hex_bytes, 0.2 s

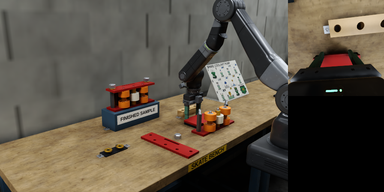R 253 475 1340, -1 100 0, 75 0 66, 80. Base. Camera 504, 0 26 96, 100 1 0

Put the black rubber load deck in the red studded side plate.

7E47FD7CE81080B7EB5D7800800800
